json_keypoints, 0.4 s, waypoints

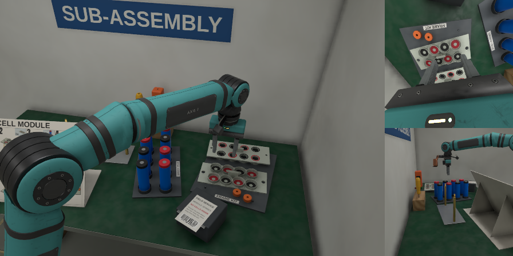R 696 -349 953, -3 1 -100, -6 100 1, 56. Camera -72 -461 1587, 78 23 -58, 30 -95 2
{"arm": {"points": [699.2, -350.3, 1072.9, 697.8, -387.4, 952.6, 693.4, -311.5, 953.3]}}

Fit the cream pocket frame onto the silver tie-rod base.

{"arm": {"points": [730.1, -389.0, 1012.2, 729.3, -426.8, 892.1, 723.2, -351.1, 892.3]}}
